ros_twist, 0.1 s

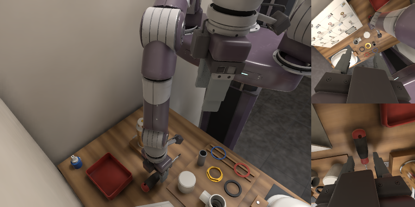R 428 -39 44, 0 0 -100, -14 -99 0, 52. L 400 70 464, 12 -4 -99, -78 -62 -7, 60. Base. Camera 681 169 725, -55 -44 -71, -60 80 -3

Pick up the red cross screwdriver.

right_twist: {linear: {x: -0.002, y: -0.002, z: -0.086}, angular: {x: 0.00, y: 0.00, z: 0.00}}
right_gripper: {position: 0.052}
left_twist: {linear: {x: 0.000, y: 0.000, z: 0.000}, angular: {x: 0.00, y: 0.00, z: 0.00}}
left_gripper: {position: 0.060}
cmd_vel: {linear: {x: 0.000, y: 0.000}, angular: {z: 0.00}}
